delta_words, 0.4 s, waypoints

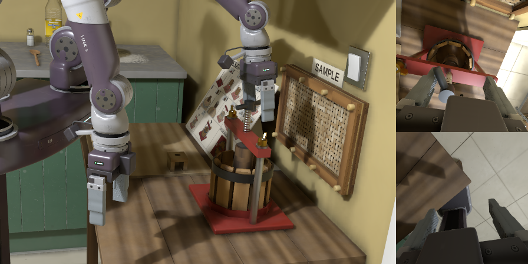R -137 482 922, 0 100 0, -27 0 -96, 94. L 170 357 1213, 14 99 -4, 33 -8 -94, 84. Base. Camera 624, 2 33 94, 100 -7 0

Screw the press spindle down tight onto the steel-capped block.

R right 0 tipaway 0 L left 22 down 11 away 15 tipaway 2 ccw 1 tipleft 8 close 1 B500500500
